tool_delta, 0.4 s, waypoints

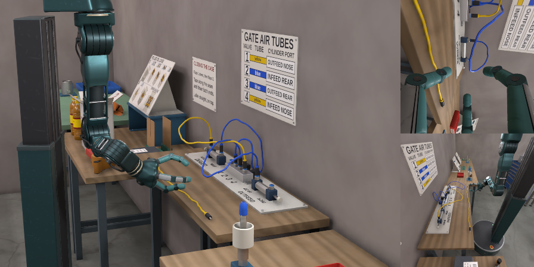R -58 600 1922, 97 17 19, 24 -89 -39, 70, tips 0 -43 153, 38 22 153, -38 22 153. Base. Camera 697, 0 23 97, 100 1 0

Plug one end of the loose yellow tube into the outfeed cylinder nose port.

R481507506518506474464t500519500i482490500m517490500
